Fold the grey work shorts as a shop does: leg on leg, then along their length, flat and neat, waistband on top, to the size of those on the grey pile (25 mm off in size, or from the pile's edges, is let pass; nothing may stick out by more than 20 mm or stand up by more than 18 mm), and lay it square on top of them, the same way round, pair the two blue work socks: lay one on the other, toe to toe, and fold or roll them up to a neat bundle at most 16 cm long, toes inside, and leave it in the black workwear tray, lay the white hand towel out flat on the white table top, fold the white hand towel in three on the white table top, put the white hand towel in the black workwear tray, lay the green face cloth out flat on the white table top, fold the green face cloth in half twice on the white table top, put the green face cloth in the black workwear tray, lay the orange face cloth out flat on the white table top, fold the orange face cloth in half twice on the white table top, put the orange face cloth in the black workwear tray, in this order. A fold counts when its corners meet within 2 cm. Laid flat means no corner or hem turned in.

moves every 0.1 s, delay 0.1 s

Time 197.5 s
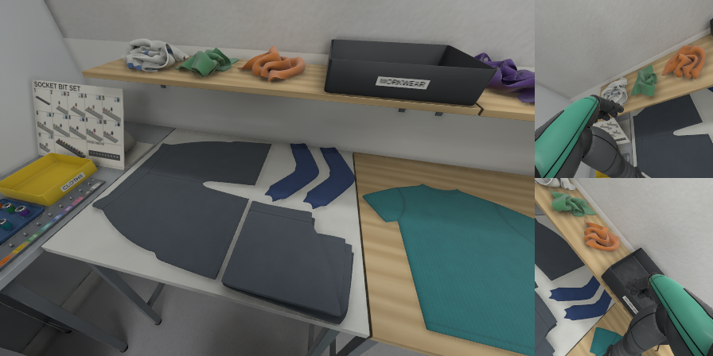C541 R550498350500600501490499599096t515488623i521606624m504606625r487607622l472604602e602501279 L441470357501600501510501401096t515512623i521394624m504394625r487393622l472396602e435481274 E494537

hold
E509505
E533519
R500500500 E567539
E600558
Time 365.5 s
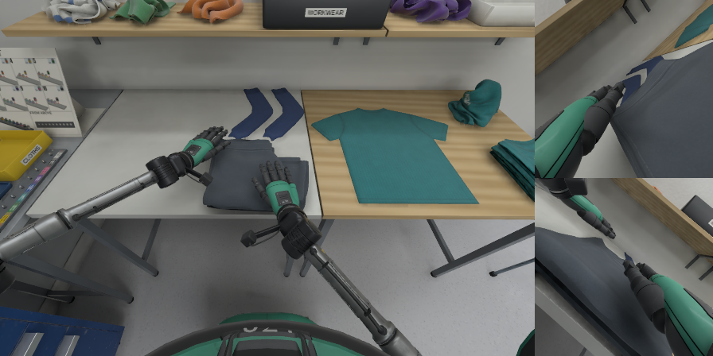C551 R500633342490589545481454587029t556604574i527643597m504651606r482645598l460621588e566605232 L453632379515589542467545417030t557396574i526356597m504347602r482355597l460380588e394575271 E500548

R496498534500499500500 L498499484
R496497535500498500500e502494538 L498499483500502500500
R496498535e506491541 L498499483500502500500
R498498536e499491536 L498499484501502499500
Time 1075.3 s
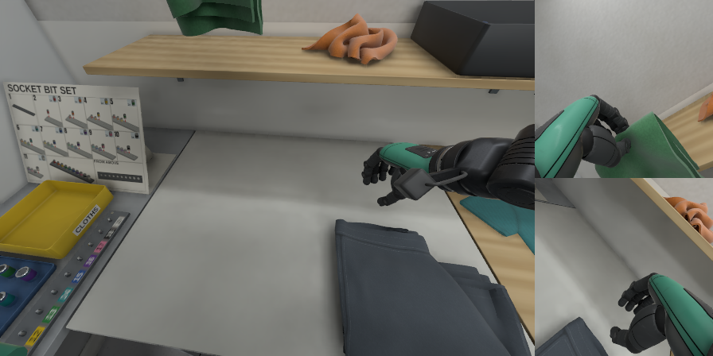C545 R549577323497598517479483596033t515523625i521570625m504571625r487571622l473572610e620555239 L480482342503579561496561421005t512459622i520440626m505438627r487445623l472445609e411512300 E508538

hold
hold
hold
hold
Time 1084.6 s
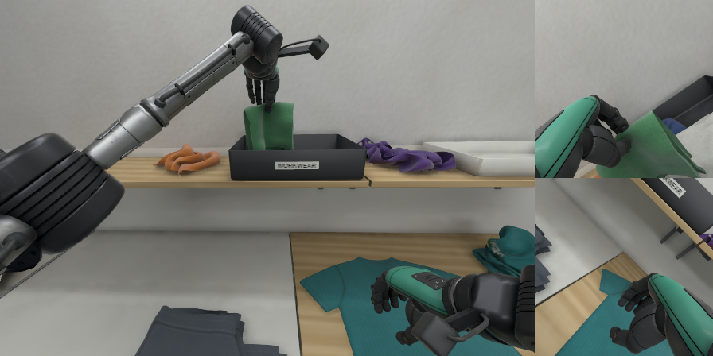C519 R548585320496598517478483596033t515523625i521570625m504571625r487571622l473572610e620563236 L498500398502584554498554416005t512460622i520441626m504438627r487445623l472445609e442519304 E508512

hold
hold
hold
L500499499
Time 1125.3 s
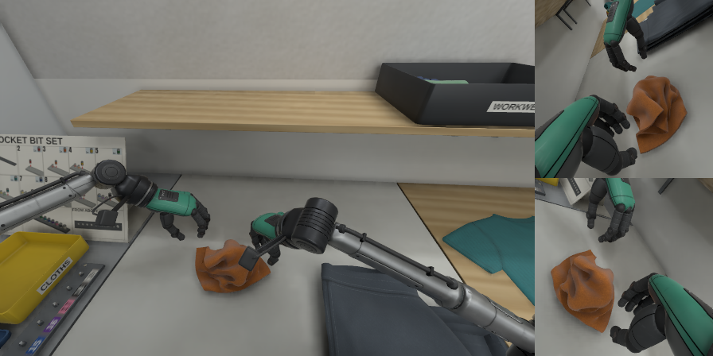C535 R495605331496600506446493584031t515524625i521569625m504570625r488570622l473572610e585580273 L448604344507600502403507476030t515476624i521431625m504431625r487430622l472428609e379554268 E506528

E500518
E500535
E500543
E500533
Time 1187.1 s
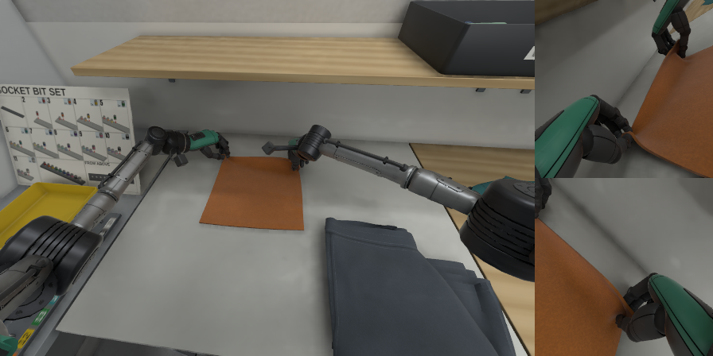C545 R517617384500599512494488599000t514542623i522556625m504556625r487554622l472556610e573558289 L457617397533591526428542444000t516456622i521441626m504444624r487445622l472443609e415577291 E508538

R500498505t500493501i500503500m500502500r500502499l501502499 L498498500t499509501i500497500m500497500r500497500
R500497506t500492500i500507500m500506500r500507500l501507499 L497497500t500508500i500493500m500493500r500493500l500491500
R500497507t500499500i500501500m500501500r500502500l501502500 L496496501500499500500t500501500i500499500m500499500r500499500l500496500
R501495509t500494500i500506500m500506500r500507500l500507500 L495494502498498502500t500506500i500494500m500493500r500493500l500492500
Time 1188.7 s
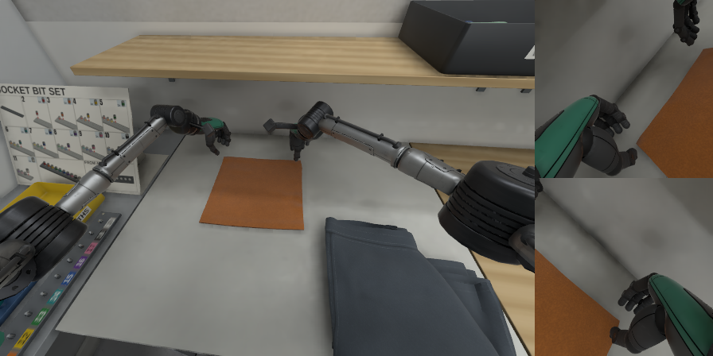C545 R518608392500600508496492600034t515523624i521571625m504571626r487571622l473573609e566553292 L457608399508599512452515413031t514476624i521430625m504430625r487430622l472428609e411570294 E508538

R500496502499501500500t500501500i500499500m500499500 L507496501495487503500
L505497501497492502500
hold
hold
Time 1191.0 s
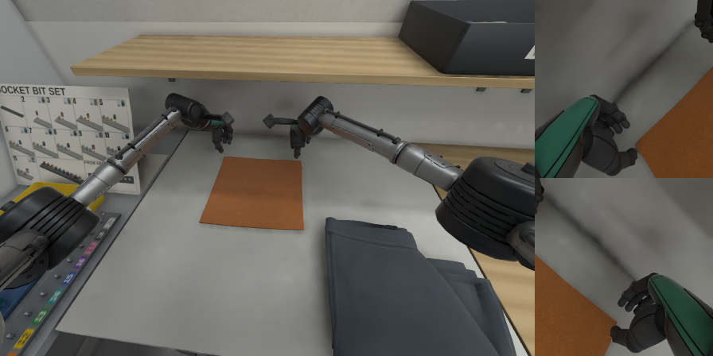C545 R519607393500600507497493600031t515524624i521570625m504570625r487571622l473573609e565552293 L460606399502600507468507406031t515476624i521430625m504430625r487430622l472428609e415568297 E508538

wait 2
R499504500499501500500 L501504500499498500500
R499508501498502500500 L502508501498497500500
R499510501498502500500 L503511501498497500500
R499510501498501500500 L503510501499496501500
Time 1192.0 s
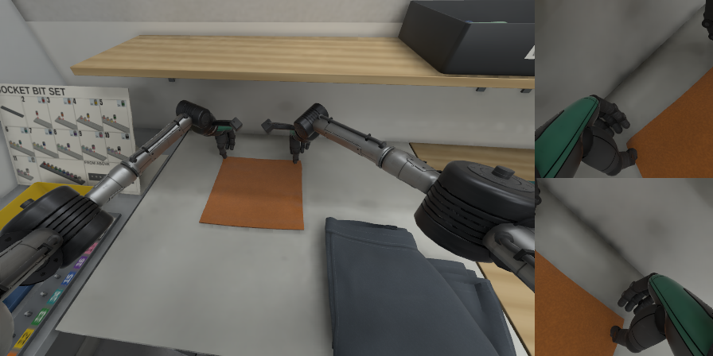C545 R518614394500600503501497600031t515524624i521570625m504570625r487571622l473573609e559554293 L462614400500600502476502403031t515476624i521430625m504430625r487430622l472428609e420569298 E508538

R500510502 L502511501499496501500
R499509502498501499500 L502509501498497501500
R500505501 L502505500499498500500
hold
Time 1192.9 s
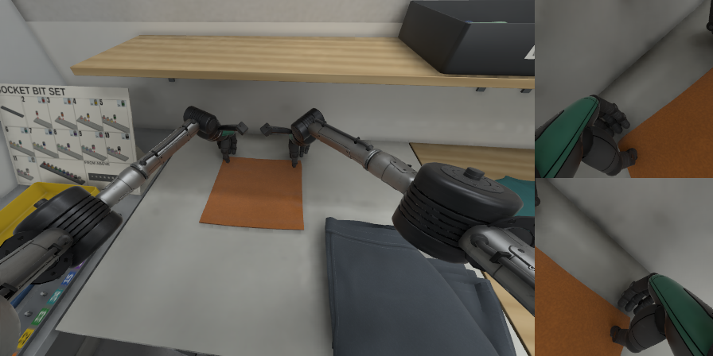C545 R518618394501600499504501600031t515524624i521570625m504570625r487571622l473573609e551555293 L463618400500600500481500402031t515476624i521430625m504430625r487430622l472428609e423570299 E508538

R500503500 L500503500
R500503499 L500503500
R500504499 L500503500
R500504500 L500504500
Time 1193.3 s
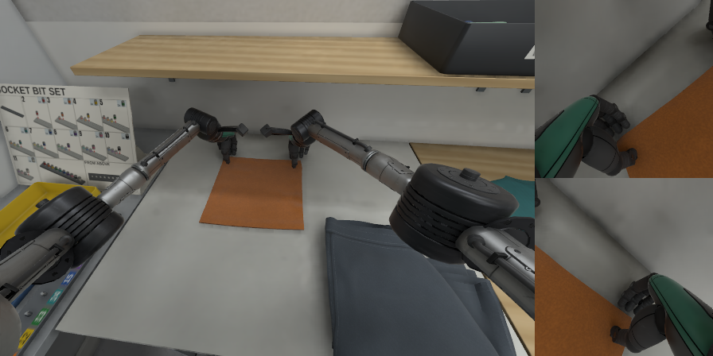C545 R518619394500600499503500600031t515524624i521570625m504570625r487571622l473573609e550555293 L463619400500600500481500402031t515476624i521430625m504430625r487430622l472428609e423570299 E508538

R500504500 L500504500
Rt500499500 L500504500t501500500
L500505500
hold
Lt501500501
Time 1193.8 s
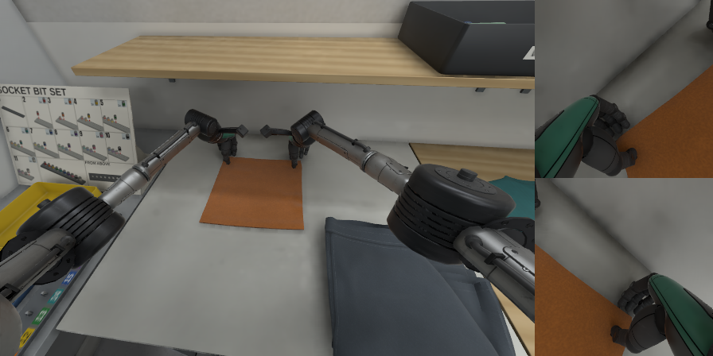C545 R518619395500600499504501600030t515525624i521570625m504570625r487571622l473573609e550555294 L463620401500600500481500402031t514476624i521430625m504430625r487430622l472428609e424571299 E508538

R500505500t501498501
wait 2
Lt502501500
Rt501497501
Rt500501500i500497500m500497500r500497500l500497500 Lt501498500i500503500m500503500r500503500l500503500
Rt500503500i500498500m500499500r500493500l500493500 Lt501496500i500502500m500501500r500506500l500506500
R500504501t501510498i500495499m500497499 L500504500t501488498i500506499m500503499
Rt501502500i500499500m500499500r500497500l500497500 Lt501499500i500501500m500501500r500502500l501501500
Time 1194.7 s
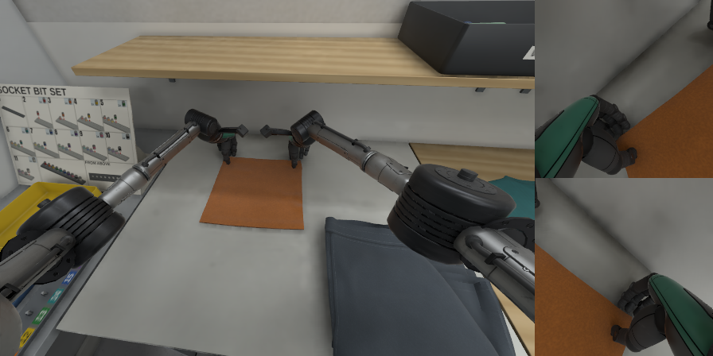C545 R518619395500600499503501600027t515526624i521568625m504568625r487566622l473568609e550555294 L463620401500600500481500402028t514475624i521432625m504432625r487434622l472432609e424571300 E508538

R500505501t501506498i500497499m500497499r500497500l500497500 Lt501493498i500504499m500503499r500503500l501503500
Rt501509498i500495499m500496499r500497500l500497500 L500504501t501491498i499506499m500504500r500503500l500503500
Rt501511497i500494499 Lt502487497i499508498m500504499
Rt502516495i499492498m500496499 Lt502482494i499510497m500505499r500502500l500502500
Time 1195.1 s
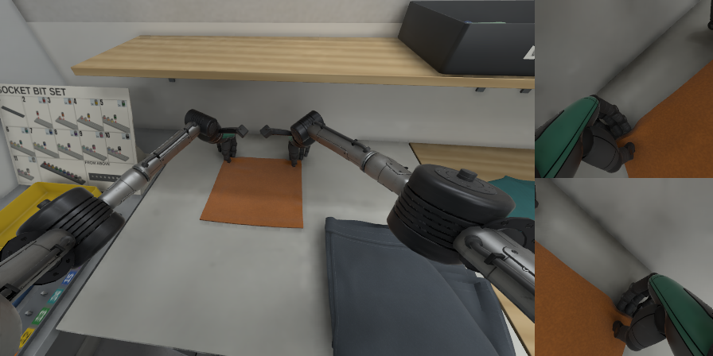C545 R518620394500600499504501600015t515534622i521563624m504564624r487562622l473564609e550555293 L463620401500600500481500402014t515466622i521438624m504435625r487437622l472435609e424571299 E508538

Rt502515495i499492498m500495499r500498500l500498500 L500504501i500508498m500505499r500503500l500503500
Rt501510497 Lt501493498i500505499l500503500
R501503500t501504499i500496499r500498500l500498500 Lt500497500i500503500m500502500r500503500l500503500
R501504500t500501500m500499500r500497500l500497500 L500504499t500499500i500502500r500503500l500503500
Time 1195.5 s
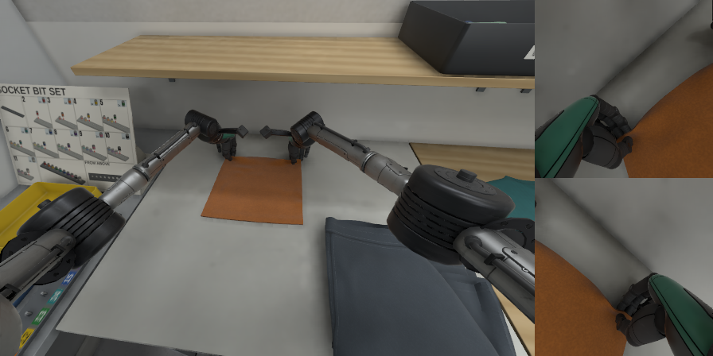C545 R518620394500600500504500600002t516543620i520559624m504560624r487560622l473562609e550555293 L463620401500600500481500402003t516459621i520441624m504439624r487440622l472438609e424571299 E508538

Rt500498501i500498500 Lt500502501i500501500m500501500
R500504500500500500500t499496502i500500501m500500501 L500505500t499503501l500502500
R500505500t500497502i500499501
Rt500503500i500496499m500498500r500499500l500499500 Lt500498500i500503500m500502500
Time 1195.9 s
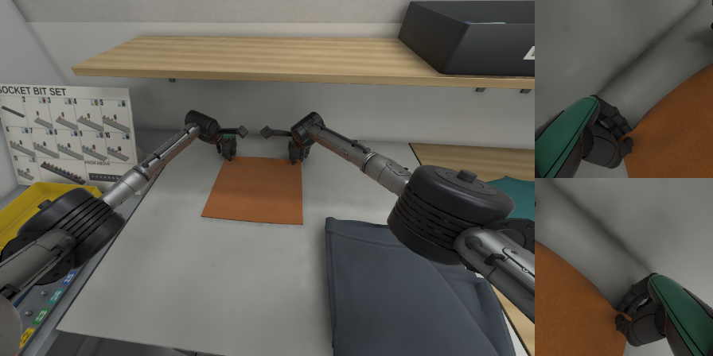C545 R518620395500600500504500600004t516541621i520559624m504560624r487558622l473559609e550555293 L463620401500600501481501402004t516460621i520441624m504439624r487443622l472441609e424571299 E508538

Rt501508497i500494498m500496499 Lt500494498i500505498m500503499
R501505500t502515494i500490496m500494498r500498500l500498500 Lt501486495i500509497m500505499r500501500
Rt502515494i500489496 Lt502484493i500511496m501506498r500502500l500501500
Rm500495498
Rt501515493i499488496r500499500l500499500 Lt501484493
Rm500495498r500499500 Lm500505498
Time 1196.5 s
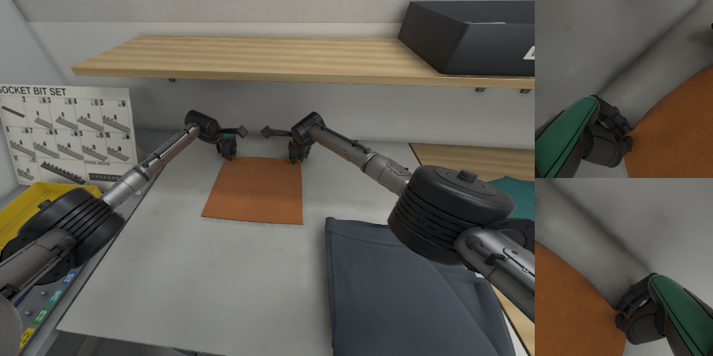C545 R518620395500600500504500600000t516543621i521559625m504558624r487555622l473557609e550556293 L463620401500600501481501402002t517458621i521442624m505441624r487445622l472442609e424571299 E508538

Rl500499500 Li499512496l500501500
Rr500499500 Lm500506498r500501500
Rt502516494 Lt501484493
Rm501495498
Rt502516493i500487496r500499500l500499500 Lt501483493i500512496r500501500l500501500
Rm501494498 Lm500506498
R500505500m500494498 Li499513496
Rt501517493i499486495r500499500l500499500 Lt501482493l501501500
Rm500494498 Lt501482492m500506497r500501500
Lt502481492i500513495m500507497l500501500
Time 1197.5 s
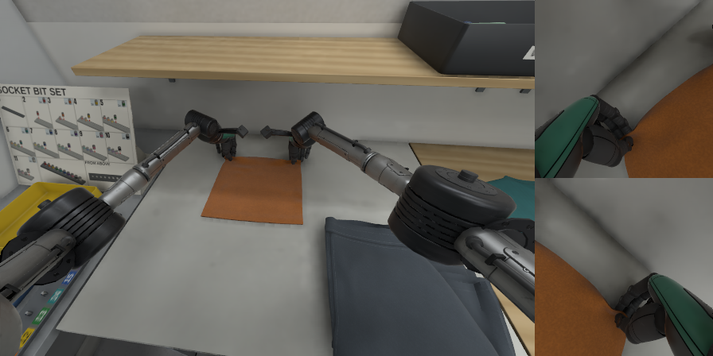C545 R518620395500600500504500600000t517543622i522559625m504557625r487553622l472555609e550555294 L463620401500600501481501402001t516459622i520442625m504442625r487446622l472445609e424571299 E508538

R499503499t501518492m500493497r500499500l500499500 L499504499i500514495r500502500l500501500
R499498498500500500500i498485495 L499499497500500500500
R500493496501500500500r500499499 L499494495501500500500l500501500
R500489495502500500500r500499499l500499500 L499489495502500500500
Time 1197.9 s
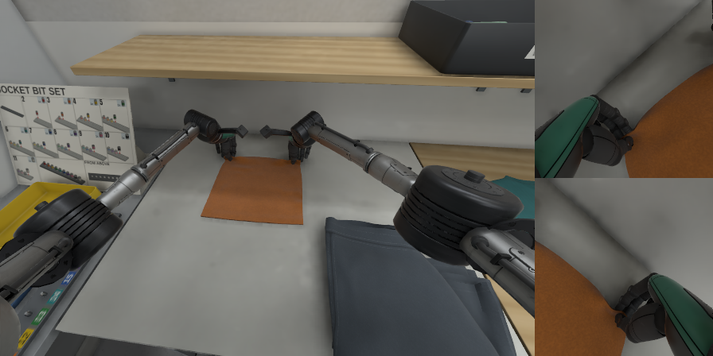C545 R518619394500600501504499600000t516543622i522559626m504556625r487553622l472554609e552555293 L463620400501600501481501402001t516458622i521442625m503443625r487448622l472446609e423571298 E508538

R500487495503500500500t502519492m501493497r500499500 L500486495502500500500t501480491i499515494
R500487495502500500500i499485494r500499500 L499486495502500500500
R500488495502500500500 L499487496502500500500
R499488496i499484494l500499500 L500488496
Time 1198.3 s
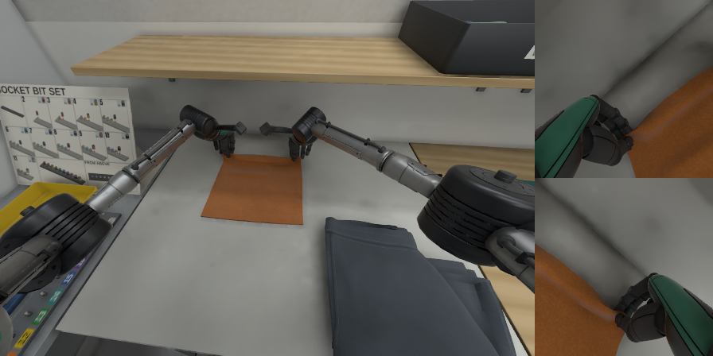C545 R518613392500600504504496600000t516543622i521559626m504556625r487551622l472553609e560555293 L462614398500600504481504402001t516458622i521442625m504444625r487448622l472446609e419572297 E508538

R500490496501500500500t502519491r500499500 L500490496501500500500
R500494498501499500500m500492497
R500498499 L500498499
hold
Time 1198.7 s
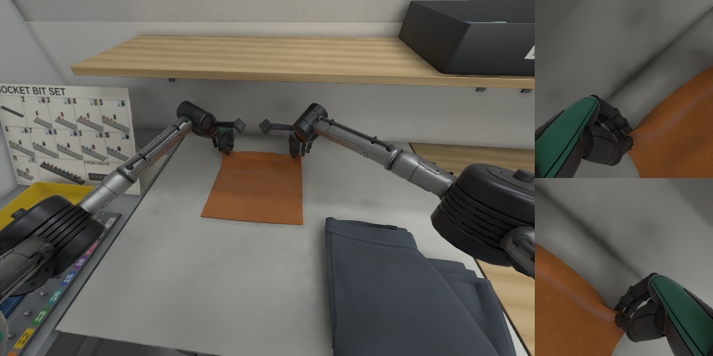C545 R517610391500600506503494600000t516543622i522559626m504556625r487551622l472552609e564555292 L462611397500600506481506402000t516458622i521442626m504444625r487448622l472446609e416571296 E508538

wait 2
L500500500
R500499499 L500499499
R499493493502500500500 L499493493503500499500
R499485485506501500500 L498485485506500498500
R498480480507501500500 L497480480507500498500
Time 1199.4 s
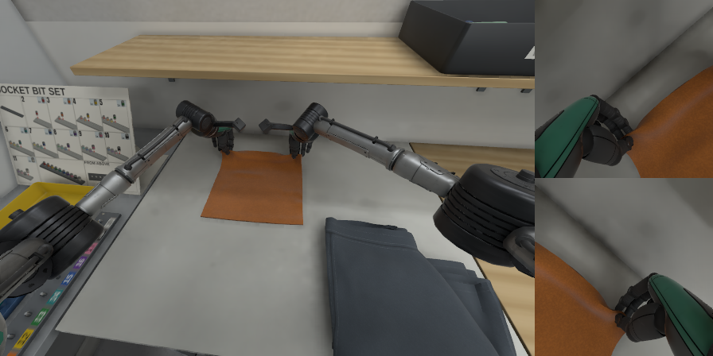C545 R517609390500600507503493600000t516543623i522559626m504556626r487550621l472552609e566554291 L462609396501600507481507402000t516458622i521442626m504444625r487448622l472446609e415572294 E508538

R498480479507500500500e526495494 L497479479507500498500
R498481480507499500500i498483494 L497482480506501498500
R497484480506499500500 L497484480505501499500
R497485480505499500500 L498485481505501499500
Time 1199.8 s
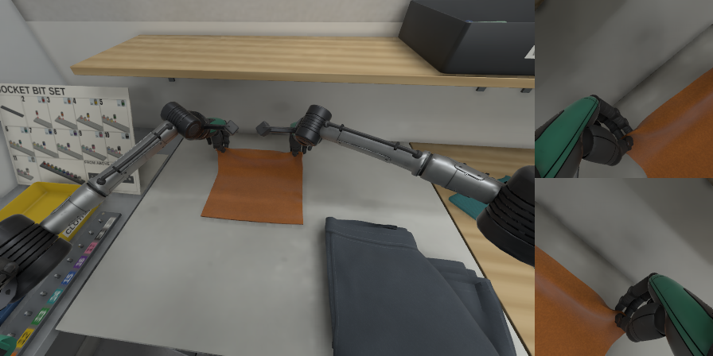C545 R517600382500598519503481598000t516543622i521559626m504556626r487550621l472552609e578553289 L461601388504598518481519404000t516458622i521442626m504444625r487448622l472446609e405573287 E508538

R497486480505499499500t502520491r500499500l500499500 L497485481505502499500
R497489480505499500500m501492496 L497489480505502499500
R497493480505499500500 L497494479506501498500e481495482
R498496480505499500500 L497497479505501498500
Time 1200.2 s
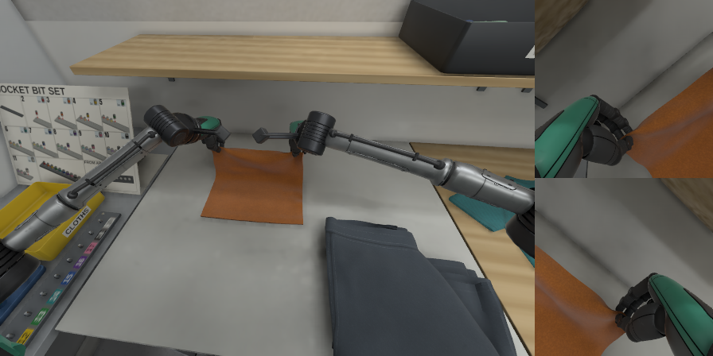C545 R515594373500596527502473596000t515543623i520559626m504556626r487550622l472552609e585553286 L460594379506596526480527406000t517458622i521442626m503444625r487448622l472446609e397573281 E508538

R497497479505498500500 L497497479505502499500m501507497
R498503478505499500500 L497502479506502499500l500501500
R498509478506499500500e510506492 L497508478506501498500
R497512478507499500500 L497513478506501498500
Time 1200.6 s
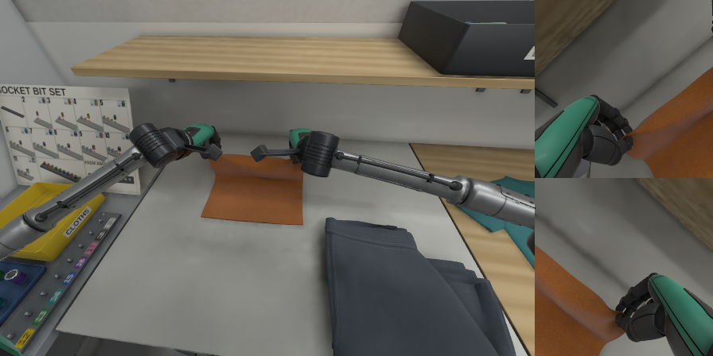C545 R514594365500594535500465594000t516543623i520559626m504556626r487549622l472551609e590555282 L459594371508593535478536409000t517458622i521442626m504444625r487448622l472446609e389571272 E508538

R497513478507499500500 L497514478506502498500
R497516478506499500500 L497515479506502498500
R498519480505499500500 L498518480505501499500
R498520481504499500500 L498520481504501499500
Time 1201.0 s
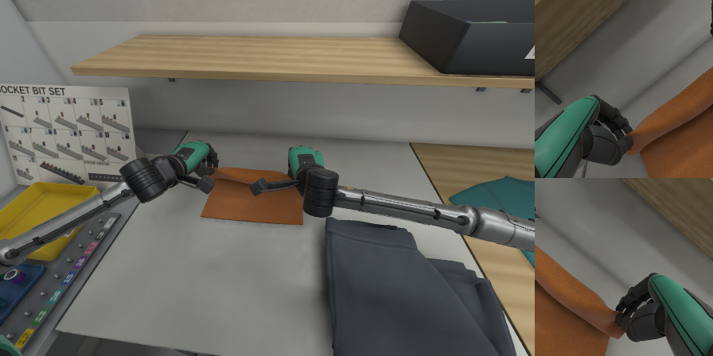C545 R513599355499589545499455589000t516544623i520559626m504556626r487549621l472551609e593560278 L457600361512589543478545414000t517458622i521442626m504444625r487448622l472447609e383570261 E508538

R498520481504499500500 L497520482504502499500
R498518484504498500500e502508494 L498518484503502499500
R498516487 L498516487503501499500
R498514490502499500500 L498515489502501499500
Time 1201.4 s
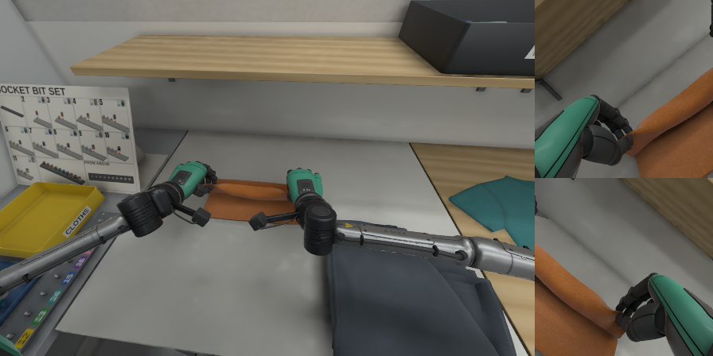C545 R512608348498586550497449586000t516544623i520559627m504556626r487549621l472551609e594565274 L456608354514586548476550417000t517458622i521442626m504444625r487448622l472447609e381571252 E508538

R499514490502499500500 L499514490502501499500
R500510493 L499509494
L499504497
hold
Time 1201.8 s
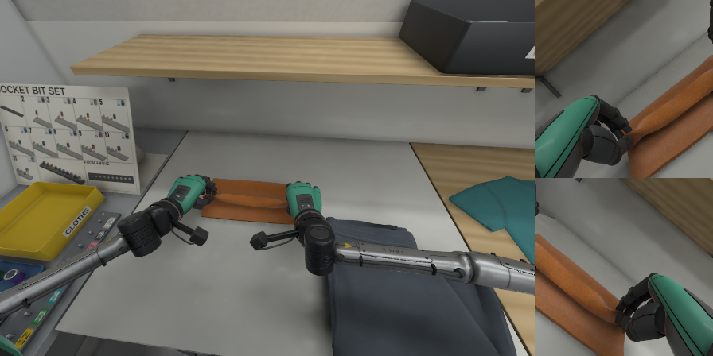C545 R512613344497585553496447585000t516544622i520559627m504556626r487549621l472551609e594568272 L456614350516585551476553419000t517458622i521441626m504444625r487448622l472447609e381574247 E508538

hold
hold
hold
Le495490508
L501500500e491481515
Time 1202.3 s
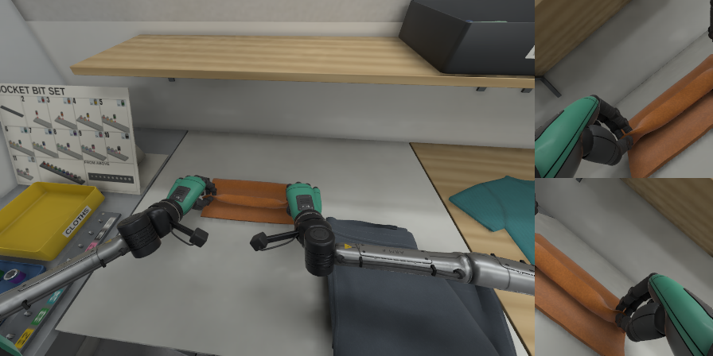C545 R512613344498585552496448585000t516544622i520559627m504556626r487549621l472551609e594568272 L456614350516585551476553419000t517458622i521441626m504444625r487448622l472447609e381574246 E508538

Le491478517
Le493480515
L499500500500501500500e494480514
Le495481514
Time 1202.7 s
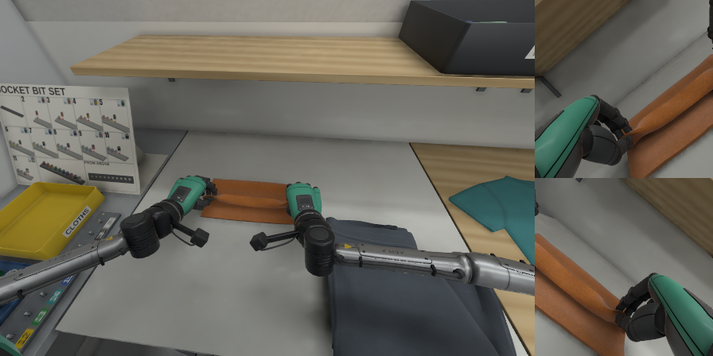C545 R512613344498585552496448585000t516544622i520559627m504556626r487549621l472551609e594568272 L456614350516585551476553419000t517458622i521441626m504444625r487448622l472447609e378566253 E508538

Le496483512
Le498485511
Le499488509
R499500499
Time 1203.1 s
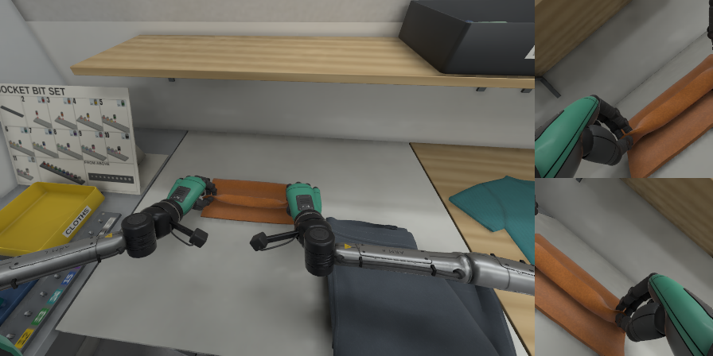C545 R512613344498585552496447585000t516544622i520559627m504556626r487549621l472551609e594568272 L456614350516585551476553419000t517458622i521442626m504444625r487448622l472447609e376558258 E508538

hold
L500499499
hold
hold
R500501499 L500501499499500501500
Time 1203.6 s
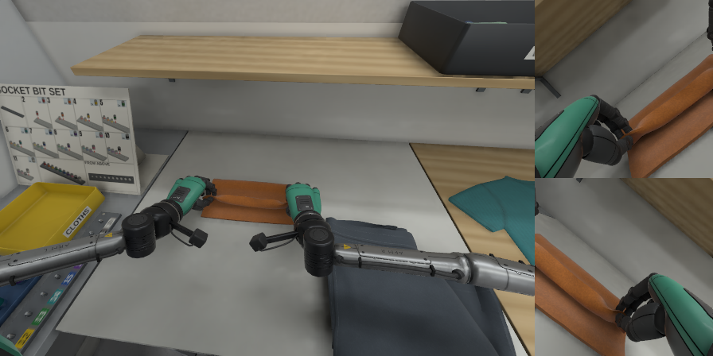C545 R511614344498585552496448585000t516544622i520559627m504556626r487549621l472551609e594568272 L456614350516585551476553419000t517458622i521442626m504444625r487448622l472447609e376557260 E508538

R500503498498500500500 L500503498498500501500
R501504497497500500500 L500504497497500501500
R500503497497499500500 L499504497497500501500
R500503497497499500500 L499503497497500501500
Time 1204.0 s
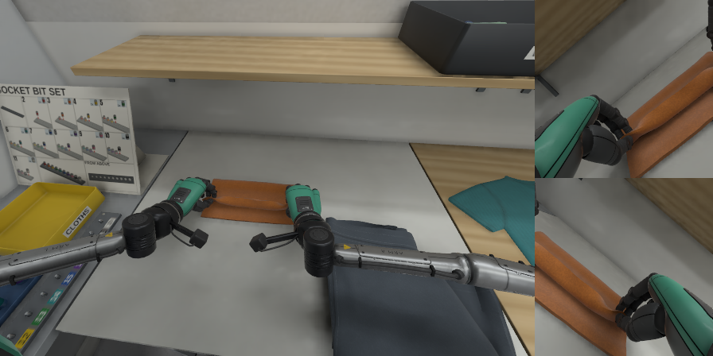C545 R511615343498586550496449586000t516544623i520559627m504556626r487549621l472551609e594568272 L456615349515586548475551417000t517458622i521442626m504444625r487448622l472447609e376557260 E508538

R500503497498500500500 L500503497497500501500
hold
R500500499499500500500
hold
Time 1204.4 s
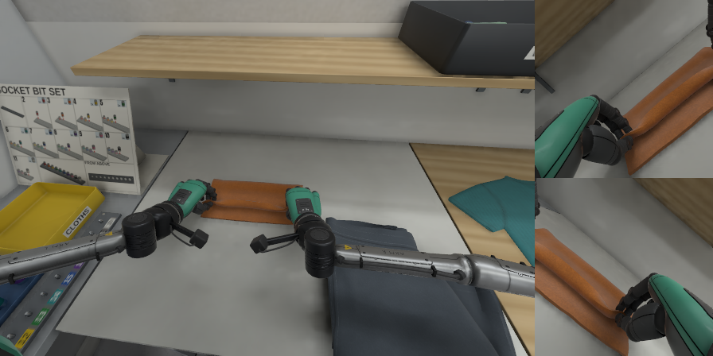C545 R511616342497588548495452588000t516544623i520559627m504556626r487549622l472551609e595568272 L455617348514588545474547416000t517458622i521442626m504444625r487448622l472447609e376556260 E508538

hold
R500500500499500500500 L499500500499500501500t501481492
R500501500498500499500t501513494i500486494m500494497r500502500l500502500 L499500499498499501500t500487495i499512496m500504498r500498500l500498500
R500500499498500499500t500498500i501497498m500502499r500508500l499507500 L499499499498499501500t499501500i499502499m500498500r500492500l500492500
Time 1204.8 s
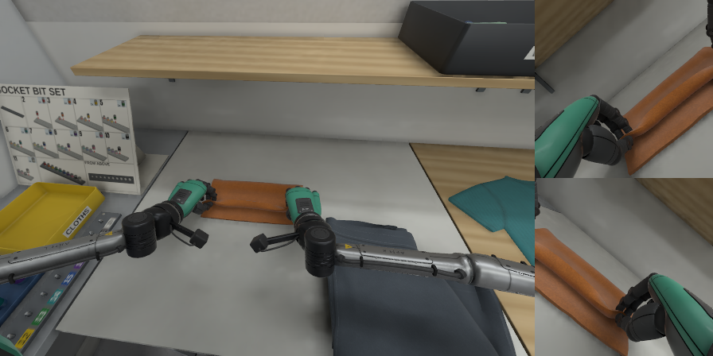C545 R511616342497588547495453588000t516544623i520559627m504556626r487549622l472551609e595568272 L455617348513589545474547415000t517458622i521442626m504444625r487448622l472447609e376556260 E508538

R500500498497500500500t499493502i501498499m500502500r500508500l500506500 L499499498498500501500t498507501i500500499m500497500l500493500
R500499497t499486502i500505499m500507500r500511500l500512500 L499499497498500501500t498514502i500493499m500492500r500489500l500491500
R500499496498500500500t499490502i500502500m500503500r500505500l500506500 L500499497497500501500t498510502i500497500m500497500r500497500l500496500
R500500496496501500500t500489501i500507500m500507500r500508500l500508500 L500500496496500501500t499510501i500493500m500494500r500493500l500492500
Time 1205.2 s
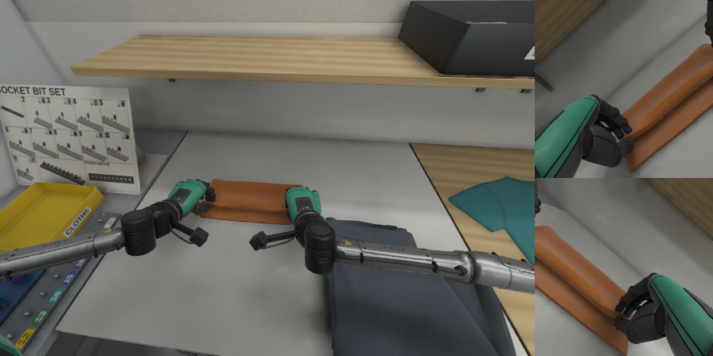C545 R511616341498590544495456590007t515537624i521559625m504559625r487558621l472559609e595568272 L455617347512590542474543414009t515464623i521440625m504440625r487440622l472440609e376555260 E508538

R499501496493500499500t500491500i500508500m500508500r500509500l500509500 L500501495494500501500t500507500i500494500m500494500r500493500l500491500
R498501494492500499500t500494500 L499501494492500502500i500494500m500494500
R499501492492500500500e500494504 L499501492492500503500
R499501489492500500500 L499501490492500503500
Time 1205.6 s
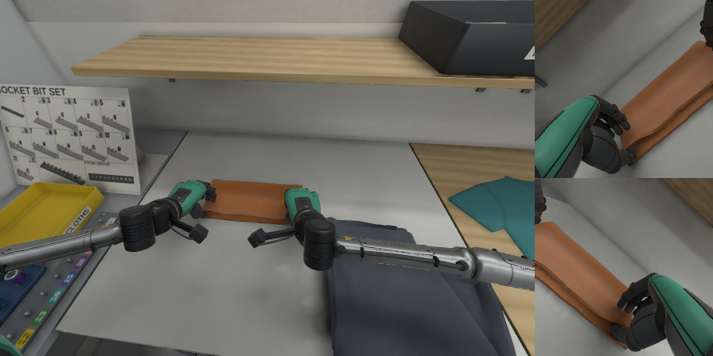C545 R511617339499593536495464593028t515525625i521568625m504568625r487568621l472570609e594567273 L455617345510594534473535410028t514475624i521432625m504432625r487432622l472430609e376554261 E508538

R499500488492500499500 L499500488493500502500
R498499488494500499500 L499499488495500501500
R498499488497500500500 L499499488497500501500
R498499488 L499499488
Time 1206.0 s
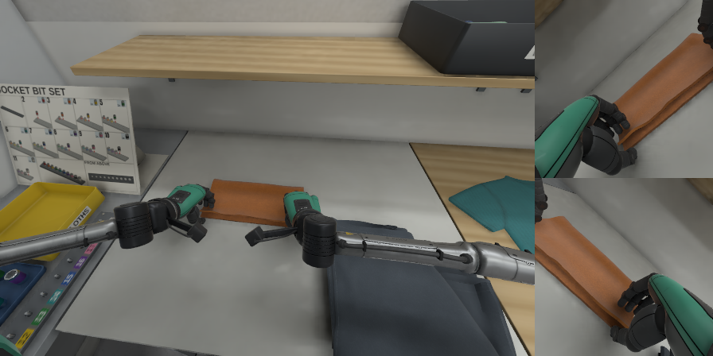C545 R510617333499597525495475597030t515524625i521569625m504569626r487570621l472572609e595565274 L454617339507597525473525407030t514476624i521431625m504431625r487431622l472429609e375552261 E508538

R499498489 L499497489
R499493491499500500500 L499493491499501500500
R500488494498500500500 L499488494498500501500
R500481500496500499500 L500481500496500501500
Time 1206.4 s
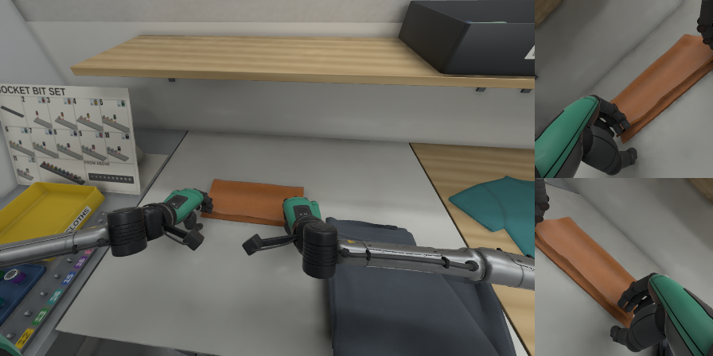C545 R510616329499597524495476597030t515524625i521569625m504569626r487570621l472572609e595566273 L454616335506597523472524407030t514476624i521431625m504431625r487431622l472429609e373548259 E508538

R500475505494500499500e500485509 L501475504494500502500
R500470508494500500500e499482510 L501471508494500502500
R501470510495500500500e499484509 L502471510495500501500
R501481507497500500500 L501481507497500501500
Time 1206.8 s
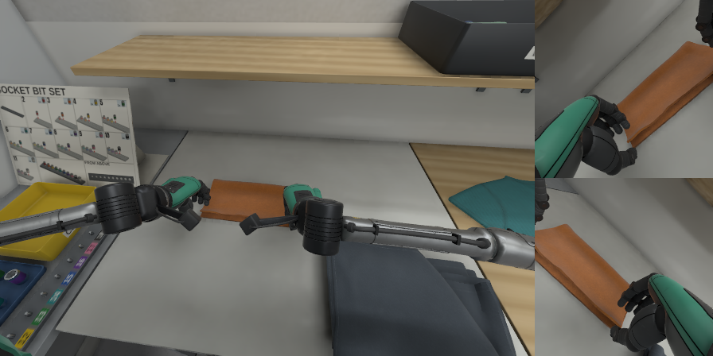C545 R510606330499599517495483598030t515524625i521569625m504569626r487570621l472572609e595560276 L454606336504599516472516405030t515476624i521431625m504431625r487431622l472429609e373546260 E508538

hold
L500499500
hold
hold
hold
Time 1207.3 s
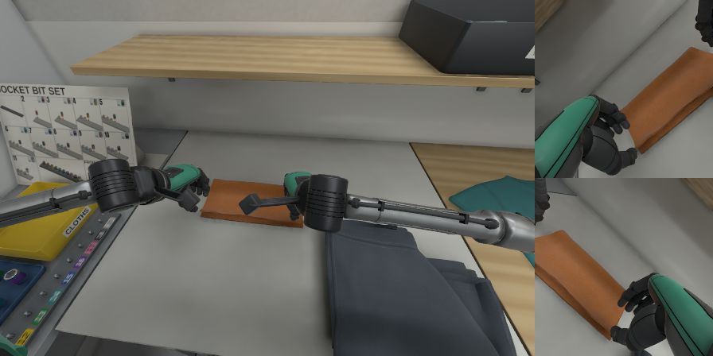C545 R510601331499599514495486599030t515524625i521569625m504569626r487570621l472572609e595558277 L454601337503599513472514405030t515476624i521431625m504431625r487431622l472429609e374545261 E508538

hold
L500501500
hold
L500500500
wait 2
R507494499500499500500 L505497503499506500500t500501500i500499500m500499500r500499500l500499500
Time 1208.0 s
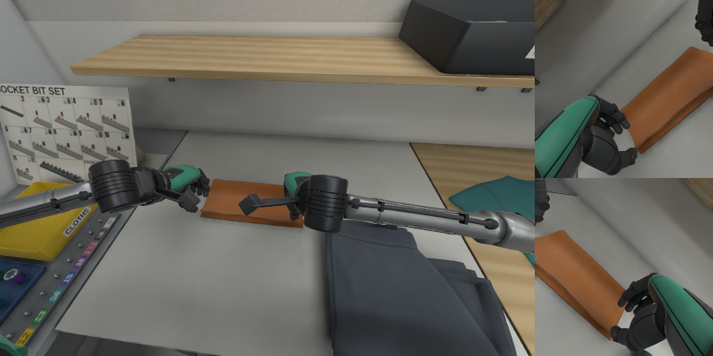C545 R510601331499599514495486599030t515524625i521569625m504569626r487570621l472572609e595558277 L454601337503599513472514405030t515476624i521431625m504431625r487431622l472429609e374545261 E508538

R514490498500498500500 L511495506498512501500t500502500i500498500m500498500r500498500l500498500
R517488497500498500500 L514494507498514502500
R517489497501498500500 L514495506498513502500t501502500i500498500m500498500r500498500l500498500
R517489497501498500500 L513495506498513501500
